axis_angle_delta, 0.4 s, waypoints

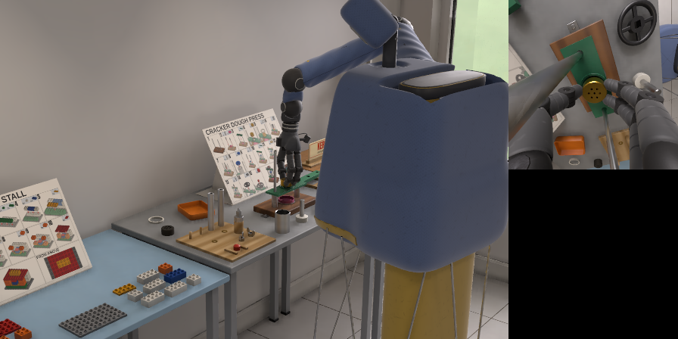R 650 -195 854, 0 7 -100, -96 29 2, 35, tips 0 -29 176, 15 28 178, -15 29 178. Base. Camera -1339 1729 1815, 71 -63 -32, -66 -75 0

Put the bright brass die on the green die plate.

position: 0.0 0.0 -0.7; gripper: 2.0; thumb: 0.0 1.1 -0.3; index: 0.0 -0.9 -0.2; middle: 0.0 -0.9 -0.2
base: 0.0 0.0 0.0
